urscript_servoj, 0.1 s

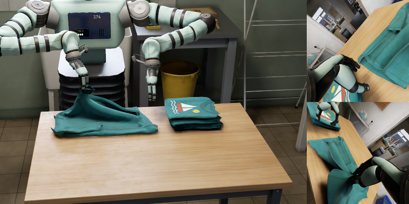R joints 76 47 -71 135 74 -102 111, 383 -33 141, 0 0 -100, 91 42 0, 0, tips 12 37 103, 17 47 105, 3 45 104. L joints 53 82 -61 140 64 -83 104, 399 247 100, -5 0 -100, -100 0 5, 48, tips 12 -9 104, 18 -69 105, 3 -69 105. Torso joints 239. Base. Camera 2079 34 941, -88 12 -46, 12 99 2
servoj([1.3347, 0.8160, -1.2412, 2.3610, 1.2888, -1.7716, 1.9357]) # right
rq_move(255) # right
set_thumb([0.012, 0.037, 0.103]) # right
set_index([0.017, 0.047, 0.105]) # right
set_middle([0.003, 0.045, 0.104]) # right
servoj([0.9169, 1.4377, -1.0615, 2.4407, 1.1256, -1.4564, 1.8214]) # left
rq_move(103) # left
set_thumb([0.012, -0.009, 0.104]) # left
set_index([0.018, -0.069, 0.105]) # left
set_middle([0.003, -0.069, 0.105]) # left
set_torso([0.239])
set_base([0.000, 0.000, 0.0000])

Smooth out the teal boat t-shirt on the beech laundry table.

servoj([1.3345, 0.8164, -1.2409, 2.3603, 1.2888, -1.7706, 1.9346]) # right
set_thumb([0.014, 0.047, 0.098]) # right
set_index([0.017, 0.037, 0.101]) # right
set_middle([0.003, 0.043, 0.103]) # right
servoj([1.0274, 1.3391, -1.0907, 2.3463, 1.3764, -1.5555, 1.7901]) # left
rq_move(122) # left
set_thumb([0.013, -0.014, 0.104]) # left
set_index([0.018, -0.066, 0.105]) # left
set_middle([0.003, -0.068, 0.105]) # left
set_base([0.000, 0.000, 0.0002])
